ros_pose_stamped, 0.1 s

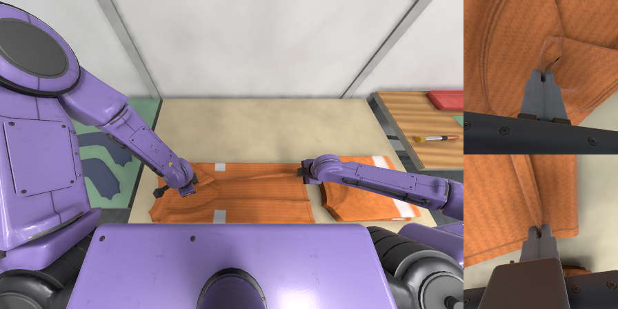R 364 -310 840, 27 0 -96, 96 0 27, 4. L 297 177 861, 8 7 -99, 92 37 10, 3. Base. Head 0 62. Camera 115 0 1500, 47 0 -88, 0 -100 0
right_pose: {position: {x: 0.3644, y: -0.3098, z: 0.8403}, orientation: {x: 0.699, y: 0.701, z: 0.098, w: 0.097}}
right_gripper: {position: 0.0040}
left_pose: {position: {x: 0.2967, y: 0.1769, z: 0.8609}, orientation: {x: 0.559, y: 0.828, z: 0.050, w: 0.012}}
left_gripper: {position: 0.0034}
base: {forward: 0.0000, left: 0.0000, turn_left: 0.000}
head: {pan: 0.001, tilt: 1.083}

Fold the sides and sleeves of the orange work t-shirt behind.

right_pose: {position: {x: 0.3589, y: -0.3100, z: 0.8367}, orientation: {x: 0.698, y: 0.701, z: 0.104, w: 0.103}}
right_gripper: {position: 0.0000}
left_pose: {position: {x: 0.2852, y: 0.1748, z: 0.8540}, orientation: {x: 0.537, y: 0.843, z: 0.027, w: 0.011}}
left_gripper: {position: 0.0000}
head: {pan: -0.001, tilt: 1.082}
